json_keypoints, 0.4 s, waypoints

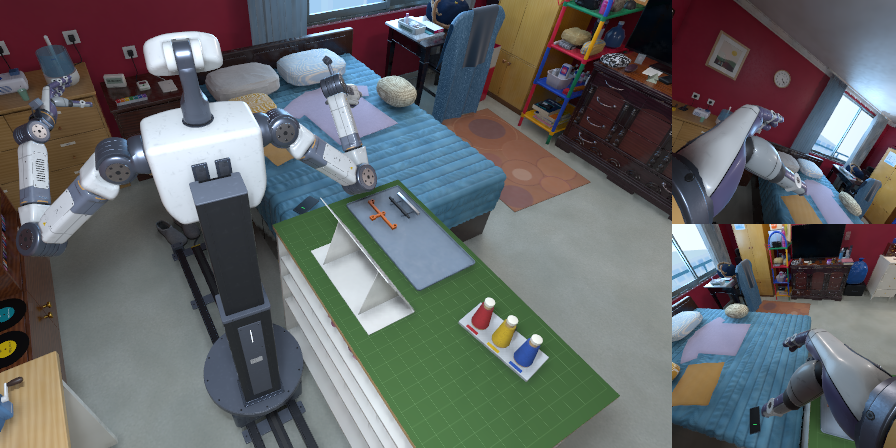R 372 -560 441, 65 3 -76, 3 -100 -2, 96, tips 15 -10 123, 23 103 125, 6 103 125, -10 40 66, -21 39 60. L 523 319 557, 47 -87 -16, -83 -37 -42, 96, tips 15 12 123, 21 -106 124, 4 -106 125, -13 -107 122, -28 -104 102. Base. Camera -990 74 1276, 64 -30 -71, -39 -92 3
{"right": {"points": [294.1, -564.0, 532.2, 369.6, -501.9, 441.6, 373.4, -617.8, 439.5], "thumb": [15.1, -9.7, 123.4], "index": [23.2, 103.1, 125.1], "middle": [6.3, 103.0, 125.4], "ring": [-9.6, 40.1, 65.8], "little": [-21.4, 38.6, 59.6]}, "left": {"points": [466.6, 422.6, 576.6, 475.4, 297.2, 532.4, 571.3, 340.2, 581.4], "thumb": [15.0, 12.0, 123.1], "index": [21.1, -105.6, 124.2], "middle": [4.0, -106.2, 125.3], "ring": [-12.6, -106.9, 121.5], "little": [-28.1, -104.4, 102.2]}, "base": [0.0, 0.0, 0.000]}

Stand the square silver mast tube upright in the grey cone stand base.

{"right": {"points": [269.5, -607.6, 482.6, 330.8, -567.1, 380.8, 333.7, -640.4, 379.9], "thumb": [15.3, 17.1, 124.2], "index": [24.2, 81.3, 125.5], "middle": [6.1, 81.2, 125.3], "ring": [-9.6, 40.0, 65.8], "little": [-21.2, 38.6, 59.5]}}
